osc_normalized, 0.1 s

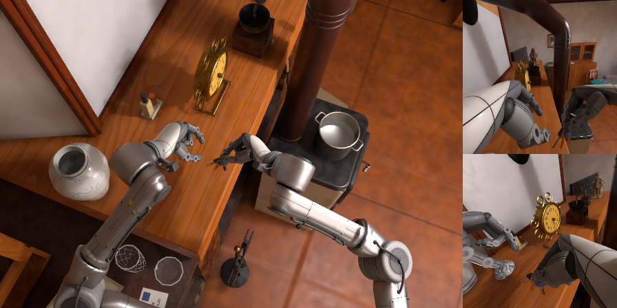R 531 418 1489, -37 65 -67, 90 42 -9, 0, tips 18 48 134, 18 58 136, 7 49 68, -11 46 60. L 514 486 1535, 20 -50 -84, -97 -23 -9, 17, tips 15 -28 135, 16 -73 136, 7 -48 80, -11 -43 71. Camera 129 243 2596, 35 14 -93, 38 -93 1

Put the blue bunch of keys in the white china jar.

[-0.001, 0.004, -0.001, 0.000, 0.000, 0.000, 1.00, 0.000, 0.000, 0.000, 0.002, -0.006, 0.000, 0.000, 0.000, 0.000, 0.000, 0.000, 0.000, -0.002, -0.022, -0.030, -0.051, 0.049, 0.069, 0.68, 0.000, 0.000, 0.000, 0.000, 0.000, 0.000, 0.000, 0.000, 0.000, 0.000, 0.000, 0.000]
